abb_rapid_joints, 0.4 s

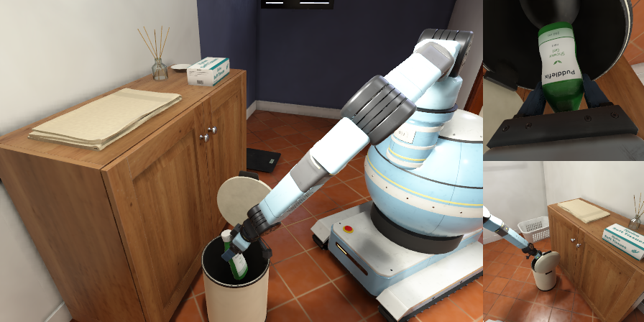R joints -25 91 -31 84 17 -1 62, 862 -72 389, 32 -42 -85, 79 61 0, 66. Camera 1135 608 1185, -36 -78 -51, -91 43 -1
MoveAbsJ [-25.0,91.1,-31.1,83.9,17.4,-1.5,62.4], vmax, fine, tool0;
g_MoveTo 66.2;

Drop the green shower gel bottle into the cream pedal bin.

MoveAbsJ [-24.8,95.3,-31.5,79.7,18.7,-1.2,63.1], vmax, fine, tool0;
g_MoveTo 59.9;
